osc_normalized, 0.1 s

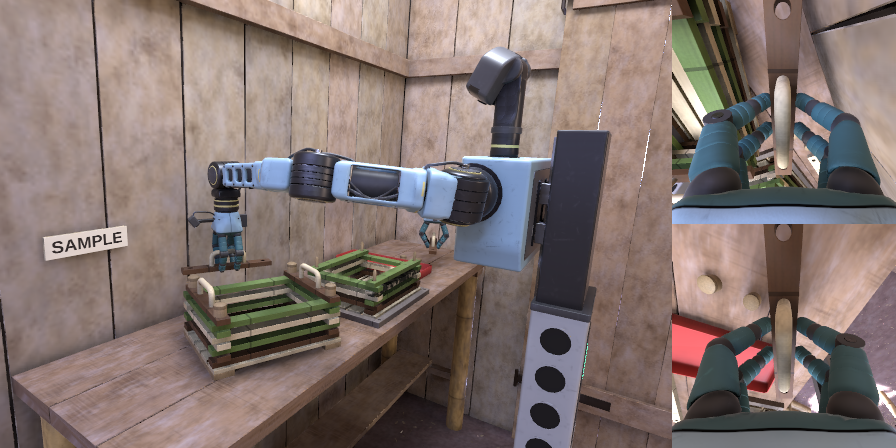R 360 -430 89, 0 1 -100, -94 -35 0, 20, tips 19 -18 130, 19 18 131, -19 18 131, -19 -18 131. L 612 320 131, 0 -1 -100, 88 -48 0, 20, tips 19 17 131, 19 -19 131, -19 -19 131, -19 17 131. Base. Camera -173 1026 437, 54 -82 -19, -83 -56 4

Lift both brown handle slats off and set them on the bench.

[-0.006, -0.087, -0.058, -0.006, 0.010, -0.082, 0.91, 0.000, 0.000, 0.000, 0.000, 0.000, 0.000, 0.000, 0.000, 0.000, 0.000, 0.000, 0.000, 0.001, 0.000, -0.100, 0.002, -0.004, 0.125, 0.91, 0.000, 0.000, 0.000, 0.000, 0.000, 0.000, 0.000, 0.000, 0.000, 0.000, 0.000, 0.000, 0.000, 0.000, 0.000]
